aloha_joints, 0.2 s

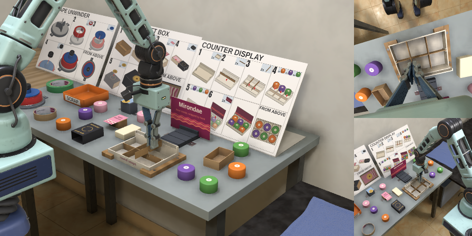R joints 1 35 -3 113 3 31 -9, 478 -28 59, 0 0 -100, -5 100 0, 1. Torso joints 372. Base. Camera -462 -1049 739, 66 64 -40, 70 -71 0
[0.020, 0.619, -0.048, 1.974, 0.045, 0.547, -0.152, 0.01, 0.372, 0.000, 0.000, 0.000]

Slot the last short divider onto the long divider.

[0.021, 0.638, -0.047, 1.964, 0.046, 0.537, -0.152, 0.00, 0.372, 0.000, 0.000, 0.000]
